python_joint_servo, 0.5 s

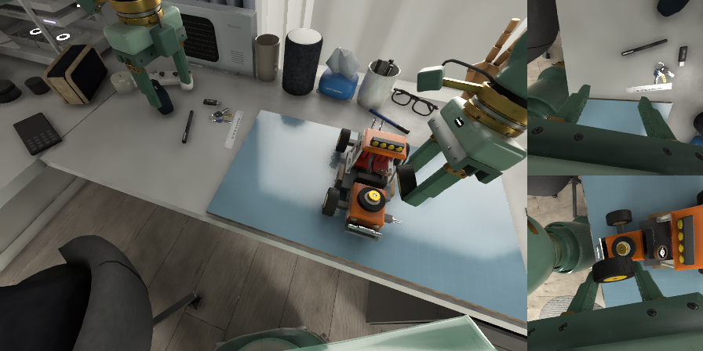R joints 135 83 -111 137 -96 97 -41, 359 -270 158, -9 32 -94, 88 -41 -22, 52. L joints 119 18 -96 71 -115 113 66, 618 104 191, 0 0 -100, 78 -63 0, 74. Torso joints 180. Base. Head -9 56. Camera 212 -12 458, 55 -9 -83, -16 -99 0
right.servo_j([2.354, 1.454, -1.935, 2.388, -1.684, 1.698, -0.712])
right.gripper.move(0.052)
left.servo_j([2.085, 0.323, -1.678, 1.237, -2.000, 1.969, 1.154])
left.gripper.move(0.074)
torso.move(0.180)
base.move(0.000, 0.000, 0.000)
head.move(-0.163, 0.977)

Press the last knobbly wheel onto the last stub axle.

right.servo_j([2.291, 2.101, -2.159, 2.312, -1.586, 1.466, -1.247])
right.gripper.move(0.046)
left.servo_j([2.084, 0.319, -1.679, 1.229, -2.000, 1.969, 1.150])
